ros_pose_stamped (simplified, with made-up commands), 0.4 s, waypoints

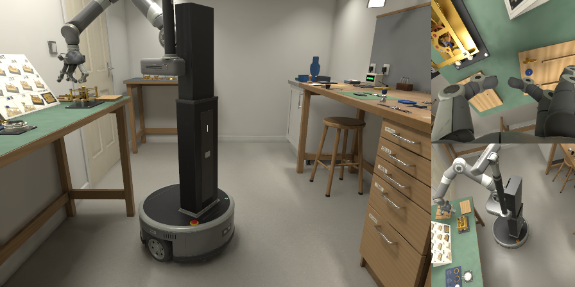R 548 285 991, 1 0 -100, 99 14 1, 18, tips 0 -22 157, 30 122 159, 0 20 160, -30 124 157. Base. Camera -1026 1202 1130, 53 -79 -30, -83 -56 0
pose: {position: {x: 0.5478, y: 0.2845, z: 0.9906}, orientation: {x: 0.657, y: 0.753, z: 0.006, w: 0.003}}
gripper: {position: 0.0182}
thumb: {thumb_x: 0.0000, thumb_y: -0.0218, thumb_z: 0.1575}
index: {index_x: 0.0303, index_y: 0.1220, index_z: 0.1594}
middle: {middle_x: 0.0000, middle_y: 0.0197, middle_z: 0.1596}
ring: {ring_x: -0.0303, ring_y: 0.1242, ring_z: 0.1573}
base: {forward: 0.0000, left: 0.0000, turn_left: 0.000}

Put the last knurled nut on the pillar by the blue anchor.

pose: {position: {x: 0.6469, y: 0.2417, z: 0.9720}, orientation: {x: 0.807, y: 0.590, z: 0.009, w: 0.014}}
gripper: {position: 0.0181}
thumb: {thumb_x: 0.0000, thumb_y: -0.0216, thumb_z: 0.1575}
index: {index_x: 0.0303, index_y: 0.1256, index_z: 0.1559}
middle: {middle_x: 0.0000, middle_y: 0.0194, middle_z: 0.1595}
ring: {ring_x: -0.0303, ring_y: 0.1237, ring_z: 0.1577}
